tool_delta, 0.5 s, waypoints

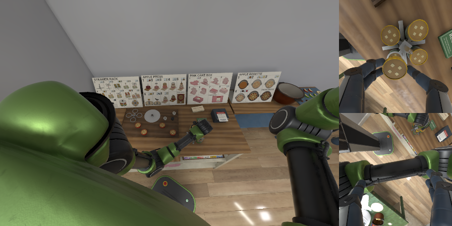R 300 206 17, 0 100 0, 54 0 84, 126, tips 0 -75 146, 12 74 147, -12 74 147. L 236 794 370, -1 100 0, 59 0 81, 43, tips 0 30 145, 12 -30 146, -12 -30 147. Base. Head 33 54. Camera 1706, 0 81 59, 100 0 0

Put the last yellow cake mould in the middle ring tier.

R500500500500500500500 L494501530500499504486t500488497i500510498m500510498 B500500500
